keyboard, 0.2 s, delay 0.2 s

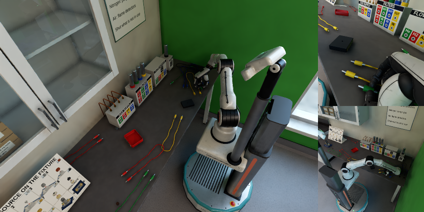R 304 1210 1309, 3 92 -39, -100 0 -7, 0, tips 25 52 154, 26 80 156, 9 64 89, -14 61 79, -31 59 72. Base. Camera 2049, -5 73 68, 100 7 0

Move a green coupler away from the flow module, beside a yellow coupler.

> z11 thumb 0 -1 1 index -1 2 1 middle -1 0 4
